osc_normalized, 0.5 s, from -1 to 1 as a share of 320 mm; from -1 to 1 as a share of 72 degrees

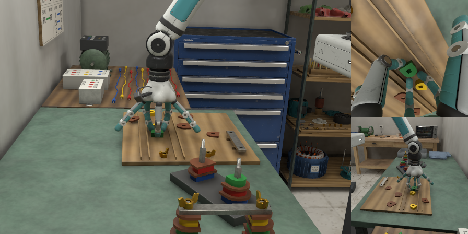R 606 -108 32, 0 0 -100, -2 -100 0, 40, tips 0 -28 147, 112 -36 129, 16 23 146, -17 23 147, -113 -37 129. Base. Camera 671 1071 451, -9 -95 -31, -100 9 4

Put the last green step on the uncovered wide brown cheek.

[0.000, -0.002, -0.010, 0.000, 0.000, 0.000, 0.59, 0.000, 0.015, 0.001, 0.000, 0.000, 0.000, -0.010, -0.014, 0.000, 0.010, -0.013, 0.000, 0.000, 0.000, 0.000, 0.000, 0.000, 0.000]
